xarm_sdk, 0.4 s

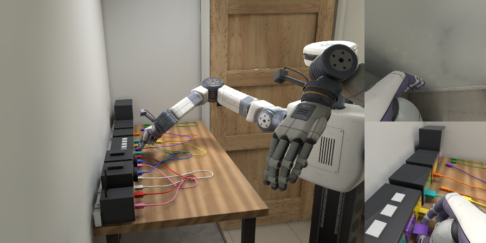R 435 -665 41, 48 -30 -83, -53 -85 0, 6, tips 12 32 123, 16 61 126, 6 45 62, -10 43 55, -22 42 51. L 599 171 279, 0 0 -100, -100 0 0, 96, tips 15 12 123, 21 -106 124, 4 -106 125, -13 -107 122, -28 -104 102. Base. Camera 1104 463 551, -61 -74 -29, -77 64 -2
right.set_servo_cartesian([435.1, -664.6, 41.1, 179.9, -34.4, -32.2])
right.set_gripper_position(53)
right.move_thumb(12.3, 32.2, 123.4)
right.move_index(16.2, 61.3, 125.5)
right.move_middle(6.4, 45.1, 62.4)
right.move_ring(-9.9, 42.9, 55.4)
right.move_little(-21.9, 41.6, 50.6)
left.set_servo_cartesian([598.9, 171.3, 278.9, -179.9, -0.1, -90.0])
left.set_gripper_position(850)
left.move_thumb(15.1, 12.0, 123.1)
left.move_index(21.1, -105.7, 124.2)
left.move_middle(4.0, -106.2, 125.3)
left.move_ring(-12.5, -106.9, 121.5)
left.move_little(-28.1, -104.4, 102.2)
base.move(0.0, 0.0, 0.0)

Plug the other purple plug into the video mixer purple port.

right.set_servo_cartesian([443.9, -667.4, 38.5, 180.2, -34.7, -32.0])
right.set_gripper_position(0)
right.move_thumb(18.1, 58.4, 113.3)
right.move_index(20.6, 32.6, 112.4)
right.move_middle(6.3, 45.1, 62.8)
right.move_ring(-10.0, 43.1, 55.0)
right.move_little(-21.4, 41.3, 50.9)
left.set_servo_cartesian([601.7, 170.3, 277.4, -180.0, 0.0, -90.0])
base.move(0.2, -0.1, 0.0)
